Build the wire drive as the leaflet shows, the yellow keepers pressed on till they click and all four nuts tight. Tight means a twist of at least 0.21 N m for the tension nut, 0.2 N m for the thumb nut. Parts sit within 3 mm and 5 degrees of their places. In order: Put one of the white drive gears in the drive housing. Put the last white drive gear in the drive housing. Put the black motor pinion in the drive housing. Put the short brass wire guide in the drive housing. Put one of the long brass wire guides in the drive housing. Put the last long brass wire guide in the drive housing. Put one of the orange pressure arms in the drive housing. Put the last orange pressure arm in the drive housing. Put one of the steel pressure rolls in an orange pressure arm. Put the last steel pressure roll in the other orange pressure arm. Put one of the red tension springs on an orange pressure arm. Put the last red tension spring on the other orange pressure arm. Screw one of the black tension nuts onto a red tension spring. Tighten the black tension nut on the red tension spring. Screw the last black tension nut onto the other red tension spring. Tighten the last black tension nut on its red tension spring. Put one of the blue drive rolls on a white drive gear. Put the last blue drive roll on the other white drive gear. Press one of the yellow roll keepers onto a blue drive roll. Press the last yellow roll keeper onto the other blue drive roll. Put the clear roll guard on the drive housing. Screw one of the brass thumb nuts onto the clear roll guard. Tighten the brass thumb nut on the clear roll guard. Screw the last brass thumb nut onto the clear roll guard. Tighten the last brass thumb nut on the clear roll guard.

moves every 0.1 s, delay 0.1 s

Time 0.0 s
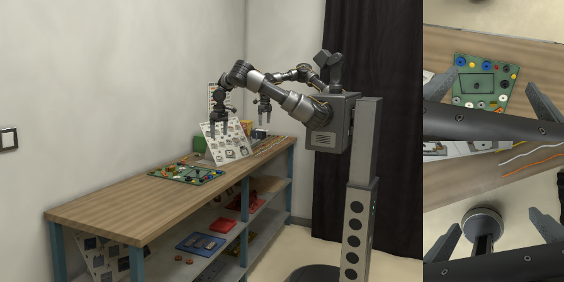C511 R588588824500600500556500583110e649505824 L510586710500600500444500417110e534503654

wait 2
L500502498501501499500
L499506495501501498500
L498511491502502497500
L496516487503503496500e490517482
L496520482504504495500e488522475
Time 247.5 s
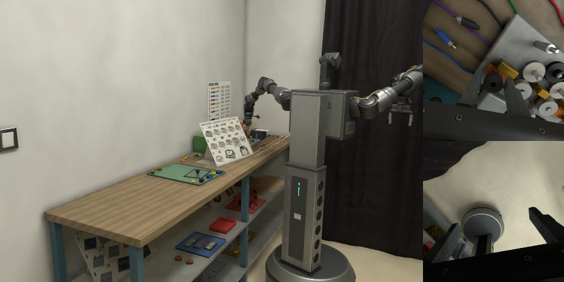C511 R809588815500600500569500428110e798506755 L577632965500600499494499400039e603527914

L500499500501495500500
L500499500501475500500
L499499500500453500500
L499499500500440500500
L499500499500437500500
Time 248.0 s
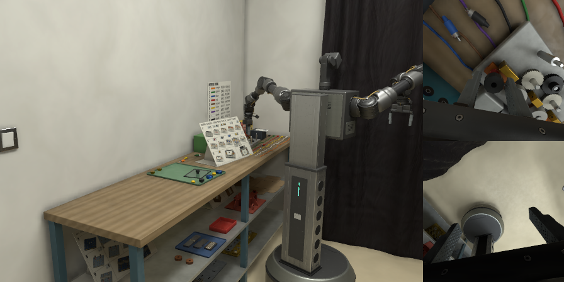C511 R809588815500600500569500428110e798506755 L577632965500600500535500406039e600525912

L500500499500436500500
L500500499500437500500
L501499500500437500500
L501499500500436500500
L500499500499436500500
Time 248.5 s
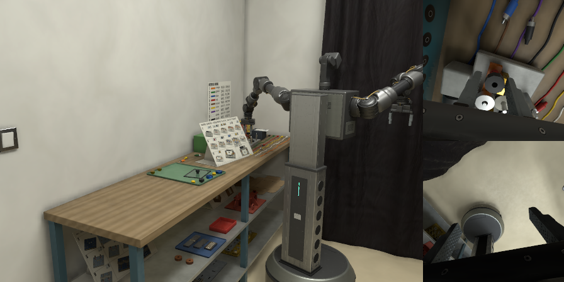C511 R809588815500600500569500428110e798506755 L577632965500600500599500488039e592525909

L500500499499437500500
L500500499500436500500
L501500500500437501500
L500499499499437501500
L500499500499437500500
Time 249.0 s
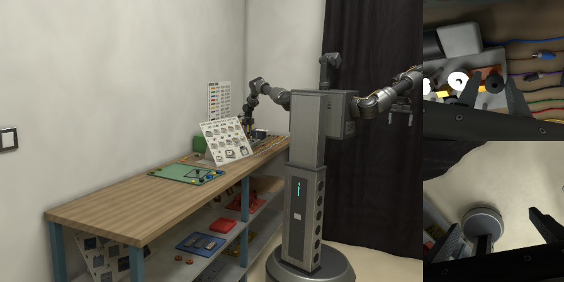C511 R809588815500600500569500428110e798506755 L577632965500600500557500582039e585529908

L501500500500436500500
L501500500500436500500
L500500500500436500500
L500499500500437500500
L500500500500438500500
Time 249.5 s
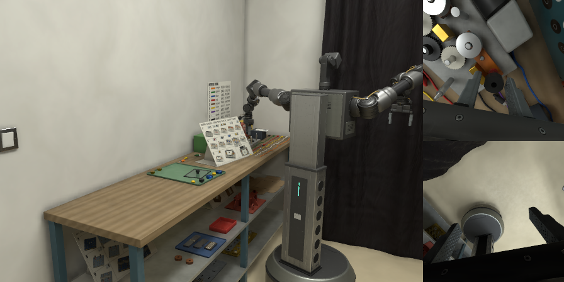C511 R809588815500600500569500428110e798506755 L577632965500600500452500588039e581535906

L500500500499437500500
L500500500499436500500
L500499500500436500500
L500500500500436500500
L500500500500441500461
